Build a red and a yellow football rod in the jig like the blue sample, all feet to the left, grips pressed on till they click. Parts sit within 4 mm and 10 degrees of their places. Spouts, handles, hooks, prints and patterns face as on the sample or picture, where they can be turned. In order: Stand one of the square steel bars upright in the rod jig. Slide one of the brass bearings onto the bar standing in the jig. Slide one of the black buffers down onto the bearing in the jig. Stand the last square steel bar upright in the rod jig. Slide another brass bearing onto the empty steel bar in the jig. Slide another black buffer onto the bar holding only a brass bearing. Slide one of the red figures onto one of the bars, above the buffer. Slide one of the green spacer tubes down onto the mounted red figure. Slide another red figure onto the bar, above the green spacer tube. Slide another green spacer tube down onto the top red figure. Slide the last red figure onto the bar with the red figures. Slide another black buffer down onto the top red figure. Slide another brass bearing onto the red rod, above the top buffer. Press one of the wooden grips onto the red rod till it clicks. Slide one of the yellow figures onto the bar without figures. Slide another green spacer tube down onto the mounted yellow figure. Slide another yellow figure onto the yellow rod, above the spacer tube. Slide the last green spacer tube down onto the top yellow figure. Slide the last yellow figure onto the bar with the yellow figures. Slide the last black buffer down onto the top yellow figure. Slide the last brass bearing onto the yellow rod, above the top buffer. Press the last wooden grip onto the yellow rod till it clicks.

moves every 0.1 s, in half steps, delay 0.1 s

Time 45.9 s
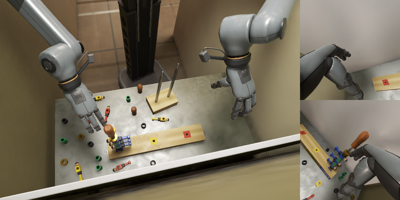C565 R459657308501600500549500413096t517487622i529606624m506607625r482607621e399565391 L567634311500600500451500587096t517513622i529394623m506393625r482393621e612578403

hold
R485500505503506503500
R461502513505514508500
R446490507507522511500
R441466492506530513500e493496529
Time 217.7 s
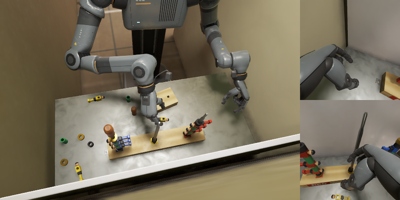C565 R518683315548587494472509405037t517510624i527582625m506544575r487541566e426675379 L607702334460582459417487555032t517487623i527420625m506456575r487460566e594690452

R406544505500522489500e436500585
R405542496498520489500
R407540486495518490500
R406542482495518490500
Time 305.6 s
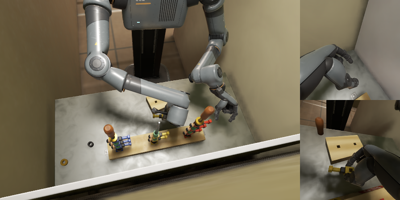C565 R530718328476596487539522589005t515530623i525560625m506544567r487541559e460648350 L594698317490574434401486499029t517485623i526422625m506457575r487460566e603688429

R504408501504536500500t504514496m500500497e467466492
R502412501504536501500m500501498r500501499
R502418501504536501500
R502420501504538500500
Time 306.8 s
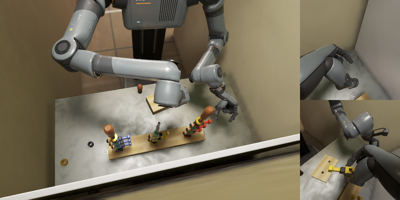C565 R530668328477596513593518533005t516530623i525560625m506545564r486542557e441629348 L594698317490574434401486499029t517485623i526422625m506457575r487460566e603688429

R491450490503536499500
R491452490501536498500
R490456488501536498500
R488460487501536498500
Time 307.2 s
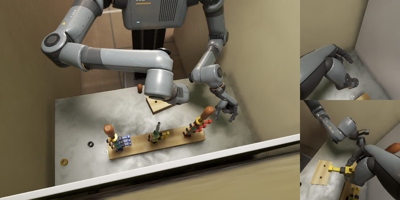C565 R528657326483596520598516507005t516530623i525560625m506545564r486542557e434624349 L594698317490574434401486499029t517485623i526422625m506457575r487460566e603688429

R486464486501536498500
R486468486501536498500
R487470484499536497500
R485472484499536497500
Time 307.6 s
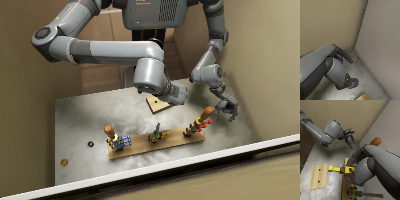C565 R526650323490597524597515480005t516530623i525560625m506545564r486542557e429620352 L594698317490574434401486499029t517485623i526422625m506457575r487460566e603688429

R483476483499536497500e473480515
R484478481499536497500e472478517
R484480481499536497500
R482484480498536499500
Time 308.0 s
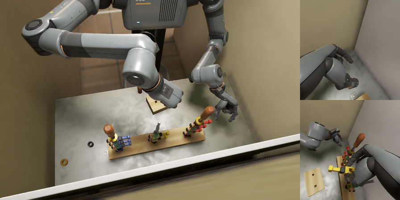C565 R522644319499597525588513455005t516530623i525560625m506545564r486542557e423616355 L594698317490574434401486499029t517485623i526422625m506457575r487460566e603688428

R481486478498536499500
R481488478499536497500
R481490476499536497500
R481494476498536499500
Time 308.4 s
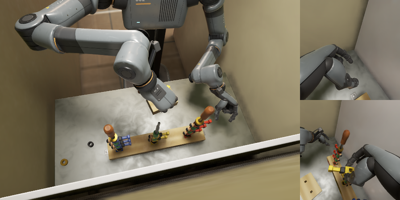C565 R519641314507597523573511432005t516530623i525560625m506545564r486542557e419614358 L594698317490574434401486499029t517485623i526422625m506457575r487460566e603688428

R480494475496536499500
R480494473496536499500
R478496473498536499500t505514496i499485494
R481498471497536501500
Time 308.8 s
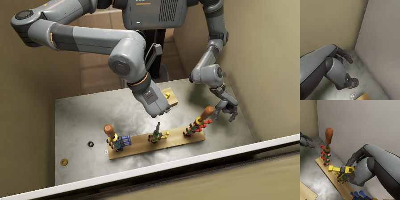C565 R515640308514597519552509415005t516530623i525560625m506545564r486542557e416612360 L594698317490574434401486499029t517485623i526422625m506457575r487460566e603688428

R479500471496538500500
R482500469496536499500
R480502469496536499500e499490502
R480502467496536500500e505490498
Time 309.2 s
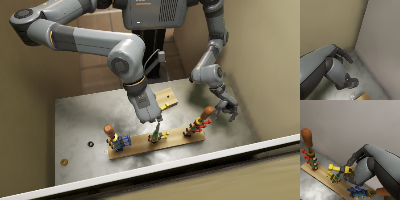C565 R511640301519597512527507404006t517530623i525560625m506545564r486542557e415612361 L594698317490574434401486499029t517485623i526422625m506457575r487460566e603688428

R482504468497536501500
R486506469497536501500
R491506473497532501500
R499506480498524499500
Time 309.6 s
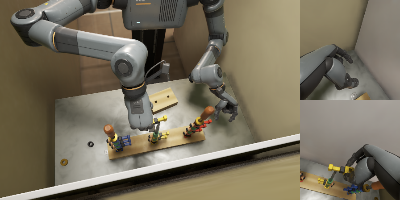C565 R507641294521598505500505400006t517530623i525560625m506545564r486542557e417611359 L594698317490574434401486499029t517485623i526422625m506457575r487460566e603688428

R502504490498512499500
hold
R500500500
hold
R504500501502500501500
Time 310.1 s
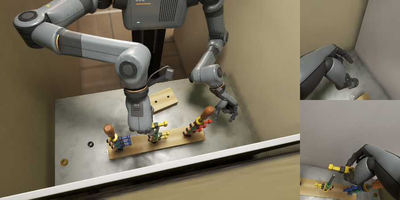C565 R507642292522598502492504400006t517530623i525560625m506545564r486542557e419611358 L594698317490574434401486499029t517485623i526422625m506457575r487460566e603688428

R528502515508502501500
R552502526515502501500
R547502522514502503500t502514496
R525506512
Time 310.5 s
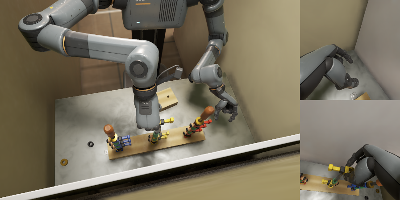C565 R514642296521597509491511401006t517530623i525560625m506545564r486542557e423611355 L594698317490574434401486498029t517485623i526422625m506457575r487460566e603688428

R509512505
R499518502503500499500
R497528501
R500536500501500498500
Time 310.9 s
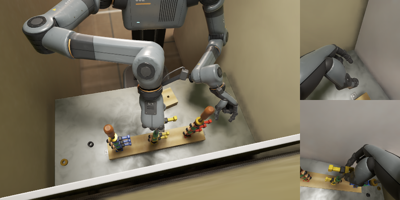C565 R516646297520597512491514401006t516530623i525559625m506545564r486542557e426612353 L594698317490574434401486499029t517485623i526422625m506457575r487460566e603688428

R500540500501502487500
R496538500501502475500e465524519
R491526501503502469500
R491512501503502469500
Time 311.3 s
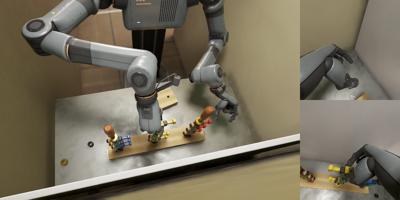C565 R516654296532594513491516402006t516530623i525560625m506545564r486542557e422616355 L594698317490574434401486499029t517485623i526422625m506457575r487460566e603688428

R496504500503504469500
R498508499502504473500
R498540499501500492500
R502576501500498511500
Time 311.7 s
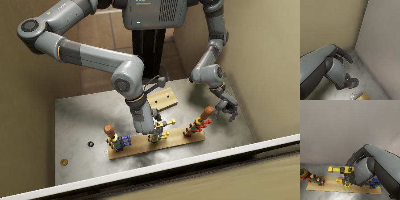C565 R516655296550585513493519402006t516530623i525559625m506545564r486542557e415621360 L594698317490574434401486499029t517485623i526422625m506457575r487460566e603688428

R504594500
R503592499499500504500
R499568502e501526503
R497538503
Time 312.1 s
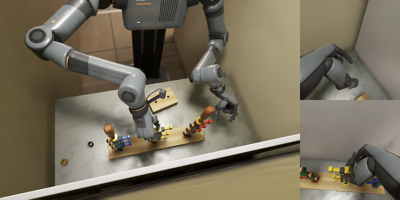C565 R516675296545588514493519402006t516530623i525559625m506545564r486542557e416629360 L594698317490574434401486498029t517485623i526422625m506457575r487460566e603688428

R499516502
hold
hold
hold
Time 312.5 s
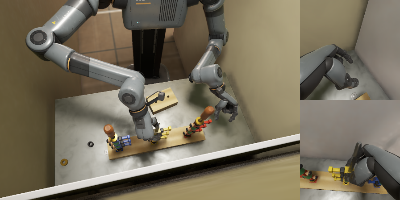C565 R516678296545588513493519402006t516530623i525559625m506545564r486542557e416630360 L594698317490574434401486499029t517485623i526422625m506457575r487460566e603688429

R500500500t503511498i499489496
R500502500t501504499i500496499
Rt500499500i500501500
Ri500501500
R500500500t500498500i500502500
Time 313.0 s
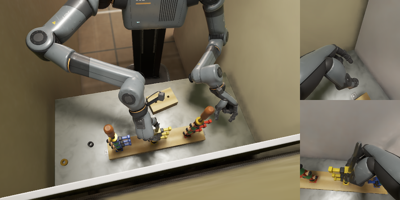C565 R516678296545588513493519402007t516529623i525561625m506545564r486542557e416631360 L594698317490574434401486499029t517485623i526422625m506457575r487460566e603688429

R496496499t500498500i500502500
R487488499t500494500i501507500m500500502r500499501
R477480500500502500500t500489500i501512500m500499505r500499505
R456476509500510500500t500486500i501516500m500498507r500498506
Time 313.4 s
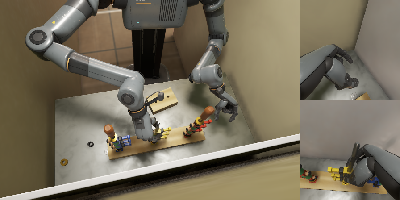C565 R515677296545588513493519402012t516526623i525564625m506545564r487542557e415630360 L594698317490574434401486499029t517485623i526422625m506457575r487460566e603688429

R436478523498520499500t501490500m500499507r500498506
R429500546497526501500m500500506r500499505
R433526564497528501500r500500504
R440552567497528501500
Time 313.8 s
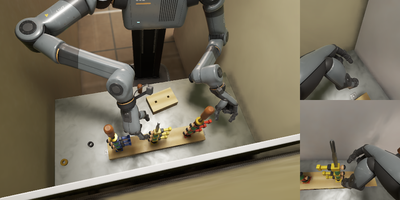C565 R503674301546588506480517404031t517514623i526579625m506543572r487540564e406627368 L594698317490574434401486499029t517485623i526422625m506457575r487460566e603688429

R444568558496530500500m500500501e463514552
R442578536497532497500e472518545
R437582513498532495500e479524539
R434582494496532494500e486528531
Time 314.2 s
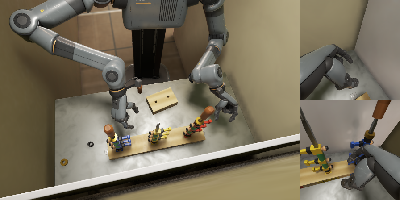C565 R490687312547588493459515410032t517513623i527580625m506544574r487540566e398630380 L594698317490574434401486499029t517485623i526422625m506457575r487460566e603688429

R431576480495532492500
R427572472493532491500
R426566470493532491500
R421562470492530493500
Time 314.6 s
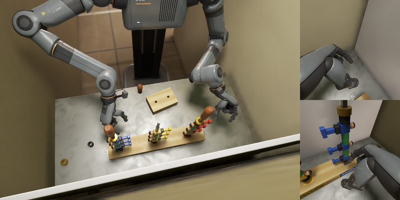C565 R475704308549585479440515422032t517513623i527580625m506544575r487540566e395636386 L594698317490574434401486499029t517485623i526422625m506457575r487460566e603688428

R420556469492528493500
R414550474492526493500e494512521
R409544480491524495500e491512529
R404536487491522496500e490526543
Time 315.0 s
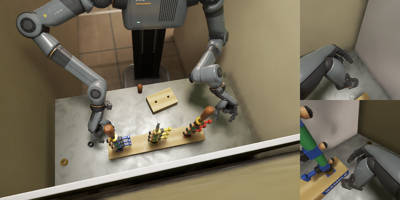C565 R458716300548580464425516435032t517513623i527580625m506544575r487540566e393640391 L594698317490574434401486499029t517485623i526422625m506457575r487460566e603688429

R406532494493520497500e491534552
R420528497494516498500e496538550
R441526499496510499500e501536541
R468516501497506501500e502522524
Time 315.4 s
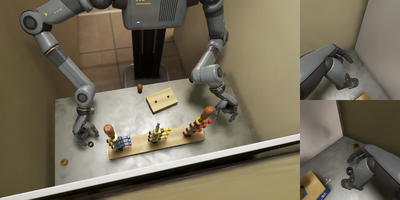C565 R438723298544577453417515446032t517513623i527580625m506544575r487540566e392646401 L594698317490574434401486499029t517485623i526422625m506457575r487460566e603688428

Re502510507
hold
hold
hold
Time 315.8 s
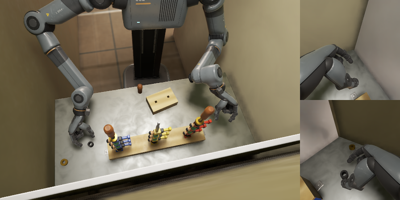C565 R434725298542576451416514448032t517513623i527580625m506544575r487540566e392650404 L594698317490574434401486499029t517485623i526422625m506457575r487460566e603688428

R500500500
R504508495t500505500i500495500
R511524489e517538500
R512532485t500505500i500495500e524554505
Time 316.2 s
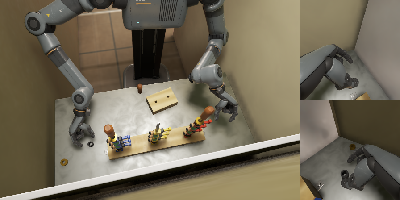C565 R434726297542576451416514448029t517515623i526578625m506544575r487540566e392650404 L594698317490574434401486499029t517485623i526422625m506457575r487460566e603688428

R509532488t500504500i500495500e524552509
R507526494t500503500i500495500e520538510
R503520499t500503500i500495500
R500512500t500503500i500495500
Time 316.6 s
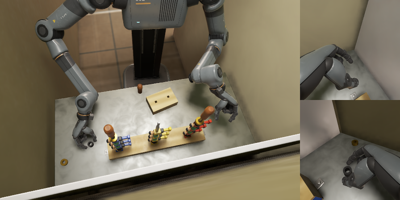C565 R436732295542576451416514448022t517519623i526571625m506544575r487540566e397661405 L594698317490574434401486499029t517485623i526422625m506457575r487460566e603688428

R500508500t500504500i500494500
Ri500495500
R500500500t500504500i500494500
Rt500504500i500494500
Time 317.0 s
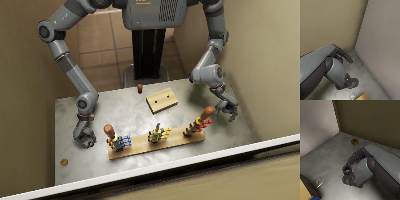C565 R436734295542576451416514448015t517523623i525565625m506544575r487540566e398662405 L594698317490574434401486499029t517485623i526422625m506457575r487460566e603688429

Rt500504500i500494500
Rt500501500i500497499
R500498500t500507498i499492497m500500498r500500499
R500492500t501514497i499487495m500500497r500500497
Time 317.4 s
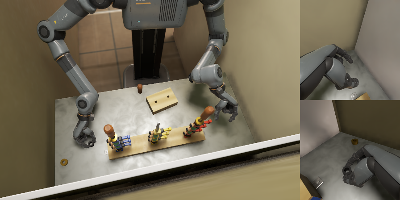C565 R436734295542576451416514448012t517524624i525562625m506544575r487540566e398662405 L594698317490574434401486499029t517485623i526422625m506457575r487460566e603688429

R500482500t502516496i499486495
R497470501t503517496i499485494m500500497r500500497
R507460505500498500500i499484494m500500497r500500497
R524450509502496501500m500500497r500500497
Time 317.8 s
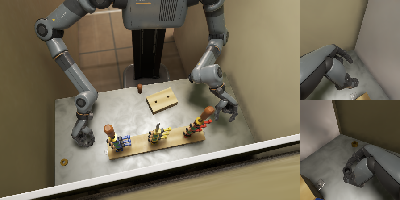C565 R436729295542576451416513448010t516526623i525561625m506544571r487540563e397660405 L594698317490574434401486499029t517485623i526422625m506457575r487460566e603688429

R544440514503498503500m500500497r500500497e486472491
R559430518505498504500e489472483
R567428521505498504500m500500497r500501497e496482481
R571428523505498504500e501490479
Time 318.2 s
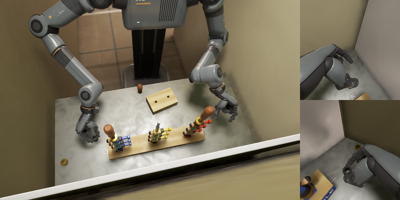C565 R446716299542578454416513447010t516526623i525560625m506544567r487540560e394654404 L594698317490574434401486499029t517485623i526422625m506457575r487460566e603688428

R571430521505498504500m500500497r500501498e506496472
R572430519505496504500e510500468
R573430515504494501500t504516496m500501498r500501499e513502464
R573430511502492501500
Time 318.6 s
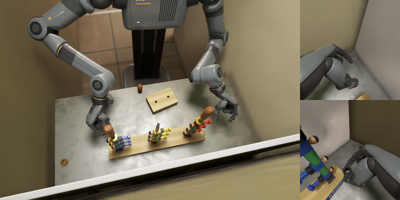C565 R461701304540581457417512445010t516526623i525560625m506544564r487541557e395653399 L594698317490574434401486498029t517485623i526422625m506457575r487460566e603688428

R573430506500488500500
R570430501499486497500
R567428498497486497500
R566424495495484496500e521494455
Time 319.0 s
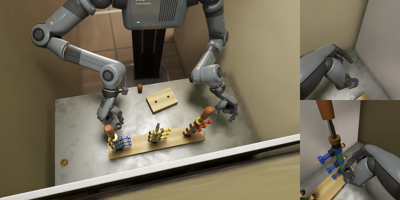C565 R477686305544581461422513438010t516526623i525560625m506545564r487542557e399655390 L594698317490574434401486498029t517485623i526422625m506457575r487460566e603688428

R562422494496486494500e522488453
R559420492498488495500
R556418493498490495500
R555416495497492497500
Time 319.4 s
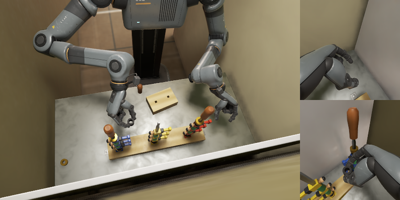C565 R490669304551578463429513431010t516526623i525560625m506545564r487542557e405653380 L594698317490574434401486498029t517485623i526422625m506457575r487460566e603688428

R555414495499494497500e544480440
R556414493499496497500e549474437
R552424492e550476442
R546442492e548480452
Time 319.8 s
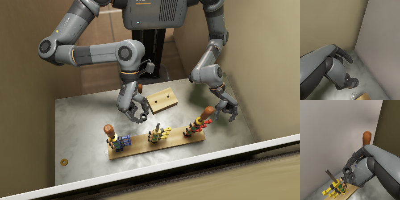C565 R502650303554576464432514428010t516526623i525560625m506545564r487542557e415650368 L594698317490574434401486498029t517485623i526422625m506457575r487460566e603688428

R533464493498498499500
R514484497
hold
R498500499
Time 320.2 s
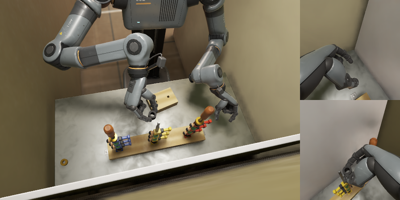C565 R508644302554576464433513427010t516526623i525560625m506545564r487542557e422647361 L594698317490574434401486498029t517485623i526422625m506457575r487460566e603688428

hold
R512502492501500498500
R531502475503500499500
R535504470503500499500
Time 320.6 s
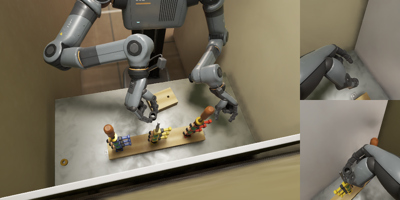C565 R509644301555576464433514427010t516526623i525560625m506545564r487542557e422647360 L594698317490574434401486499029t517485623i526422625m506457575r487460566e603688428

R525508480
R509510493t505517496r500501499
R500514500
R497522501
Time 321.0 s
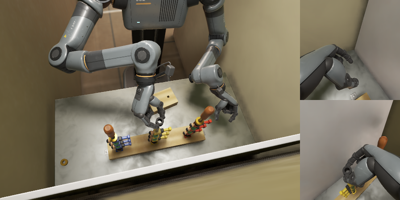C565 R514646297555576465433515427010t517526623i525560625m506545564r486543556e428647357 L594698317490574434401486498029t517485623i526422625m506457575r487460566e603688428

R500532500
R500548500e489514513
R500568500e487520517
R500580500e488528521
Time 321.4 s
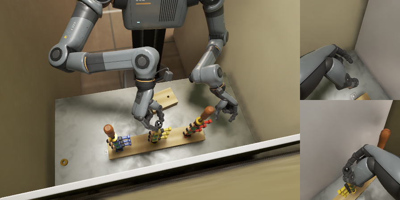C565 R514654297555576465433515427010t518526624i525561625m506545564r486543556e426649359 L594698317490574434401486499029t517485623i526422625m506457575r487460566e603688428

R500586500e491532522
R500574500e492526521
R501550503
R501526503
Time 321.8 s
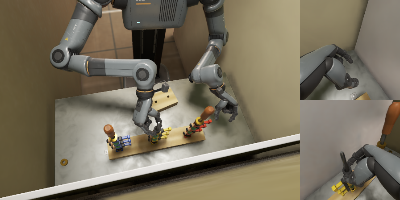C565 R514671297555576465433515428010t518526624i525561625m506545564r486543556e424655364 L594698317490574434401486499029t517485623i526422625m506457575r487460566e603688428

hold
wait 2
R500500500t501508498i499492497
R500502500t500499500i500499500
Ri500501500
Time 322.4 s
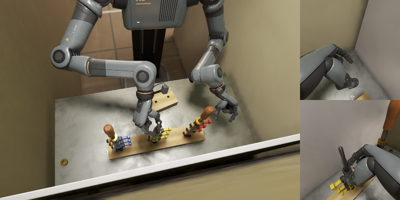C565 R514673297555576465433515428011t517526623i525561625m506545564r486543556e424657365 L594698317490574434401486499029t517485623i526422625m506457575r487460566e603688428

Rt500499500i500502500
R500498500t500499500i500502500
R497496501t500498500i500502500
R491488507t500492500i501510500m500499504r500498504
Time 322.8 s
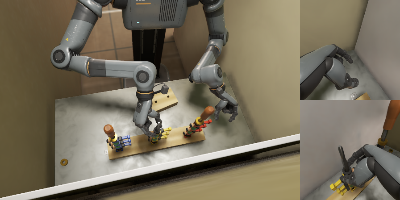C565 R514673297555576465433515428014t517524624i525564625m506545564r486543556e424657365 L594698317490574434401486499029t517485623i526422625m506457575r487460566e603688428

R480484514502502501500t500487500i501515500m500499507r500499505
R461492528502510501500t500487500i502516500m500498508r500499505
R444506541501520503500t500493500m500500506r500499506
R430522544501528503500m500501505r500499505e462508537
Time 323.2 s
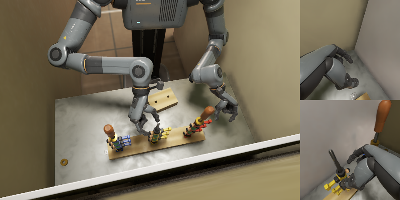C565 R508672301553577463429515431033t517511624i526579625m506543571r487542561e420656367 L594698317490574434401486499029t517485623i526422625m506457575r487460566e603688429

R420536536499530502500i500502500m500501503r500499504e455506545
R415548521500530500500r500499503e455508551
R415554510500528500500e459508551
R416554496498528499500r500500501e465504547
